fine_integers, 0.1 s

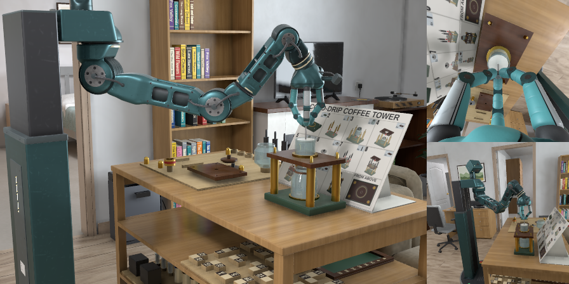R 540 -362 1069, 1 0 -100, -97 23 -1, 6, tips 0 -10 152, 10 6 152, -10 6 152. Base. Camera -503 -1444 1273, 55 82 -18, 83 -56 -1
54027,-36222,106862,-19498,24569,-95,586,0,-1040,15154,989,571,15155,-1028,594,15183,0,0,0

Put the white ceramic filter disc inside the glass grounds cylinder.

53946,-36181,105561,-19499,24568,-94,0,0,388,14369,-806,-468,13939,868,-604,13884,0,0,0
